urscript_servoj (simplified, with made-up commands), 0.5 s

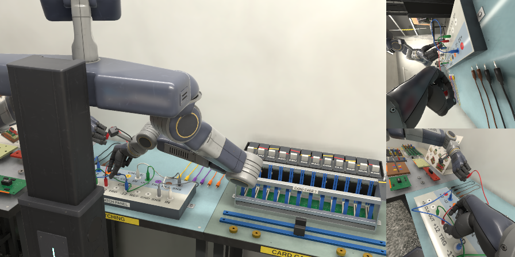R joints 37 47 -108 122 27 -56 65, 271 96 94, -26 40 -88, 80 60 4, 13, tips 15 27 124, 15 68 126, 6 44 74, -10 40 66, -21 39 60. L joints 66 63 -88 72 125 -86 -160, 472 220 99, 49 -62 -62, 79 62 0, 0, tips 18 -38 106, 19 -51 108, 6 -45 62, -10 -43 56, -22 -42 51. Torso joints 560. Base. Camera -829 -551 787, 88 28 -39, 31 -95 1
right: servoj([0.6499, 0.8159, -1.8913, 2.1362, 0.4663, -0.9735, 1.1258])
right: rq_move(220)
right: set_thumb([0.015, 0.027, 0.124])
right: set_index([0.015, 0.068, 0.126])
right: set_middle([0.006, 0.044, 0.074])
right: set_ring([-0.010, 0.040, 0.066])
right: set_little([-0.021, 0.039, 0.060])
left: servoj([1.1573, 1.1038, -1.5385, 1.2597, 2.1735, -1.4955, -2.7912])
left: rq_move(255)
left: set_thumb([0.018, -0.038, 0.106])
left: set_index([0.019, -0.051, 0.108])
left: set_middle([0.006, -0.045, 0.062])
left: set_ring([-0.010, -0.043, 0.056])
left: set_little([-0.022, -0.042, 0.051])
set_torso([0.560])
set_base([0.000, 0.000, 0.0000])

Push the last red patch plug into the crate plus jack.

right: servoj([0.5806, 1.0023, -1.5890, 1.9752, 0.9358, -0.9223, 1.0029])
right: rq_move(222)
right: set_thumb([0.015, 0.028, 0.124])
right: set_index([0.015, 0.066, 0.125])
left: set_thumb([0.018, -0.042, 0.105])
left: set_index([0.020, -0.045, 0.104])
left: set_ring([-0.010, -0.043, 0.055])
left: set_little([-0.021, -0.041, 0.051])
